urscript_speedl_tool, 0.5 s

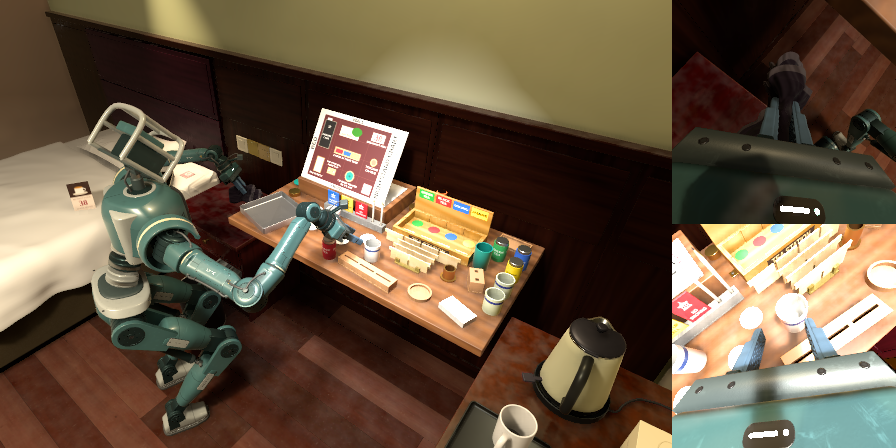R 67 851 1150, 71 64 28, 37 -1 -93, 56. L -412 986 1680, 56 82 -11, -19 0 -98, 14. Base. Camera 1239, 0 57 82, 100 0 0

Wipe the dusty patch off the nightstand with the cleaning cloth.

speedl(in_tool([0.000, 0.000, 0.000, 0.00, 0.00, 0.00]), a=5) # right
rq_move(126) # right
speedl(in_tool([-0.160, -0.116, 0.100, 0.26, 0.00, -0.38]), a=5) # left
rq_move(238) # left
set_base([0.000, 0.000, 0.000])
